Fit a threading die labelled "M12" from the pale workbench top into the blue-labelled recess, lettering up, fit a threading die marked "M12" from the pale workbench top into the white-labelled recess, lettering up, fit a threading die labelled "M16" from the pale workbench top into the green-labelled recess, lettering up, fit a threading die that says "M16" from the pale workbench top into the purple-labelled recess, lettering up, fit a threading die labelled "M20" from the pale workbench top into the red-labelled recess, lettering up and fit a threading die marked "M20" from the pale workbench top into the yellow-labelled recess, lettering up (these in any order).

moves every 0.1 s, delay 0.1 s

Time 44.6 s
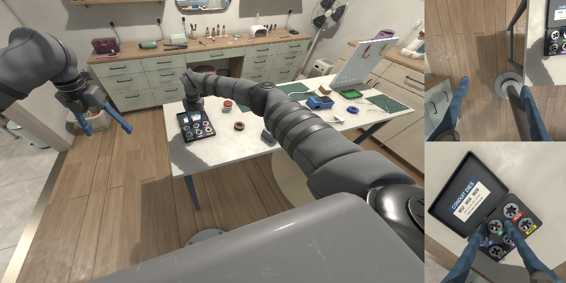C552 R477643393500600500595500468045e540565339 L407597336500600500600500507124e363552268

R511454486499500500534
R514453481
R515457479
R514465480
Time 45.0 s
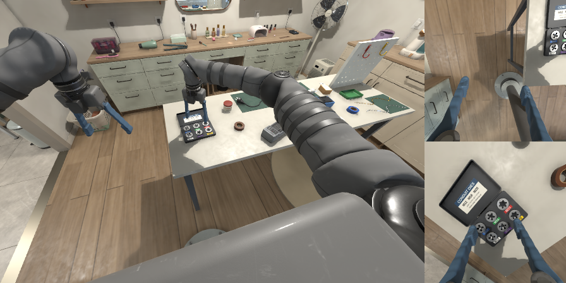C552 R480628389500600501595500468098e549557341 L407597336500600500600500507124e363552268

R512474484
R507484490
hold
hold
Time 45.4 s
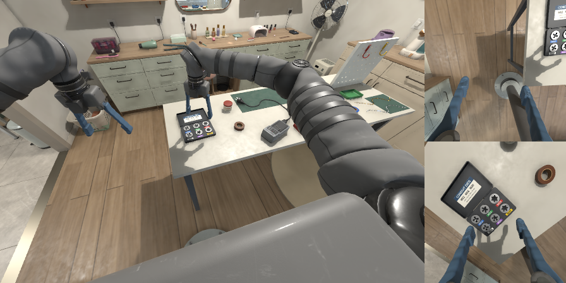C552 R484617384500600500595500468100e557551341 L407597337500600500600500507124e363552268

hold
hold
hold
hold
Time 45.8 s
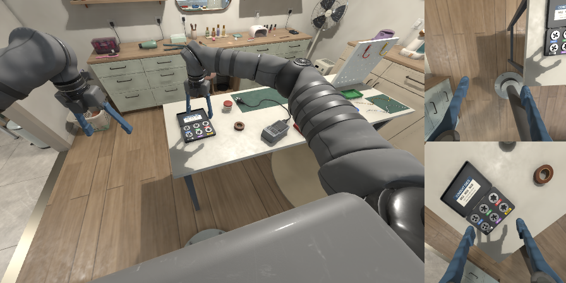C552 R484617383500600500595500468100e557550341 L407597336500600500600500507124e363552268

hold
hold
hold
hold
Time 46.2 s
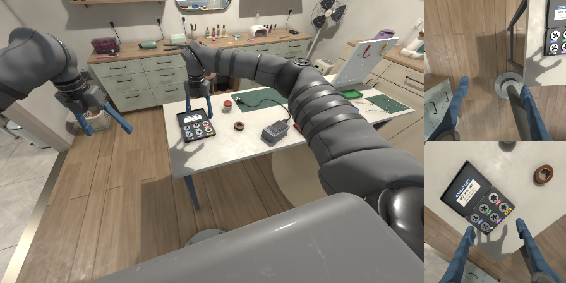C552 R484617383500600500595500468100e557550341 L407597336500600500600500507124e363552268

hold
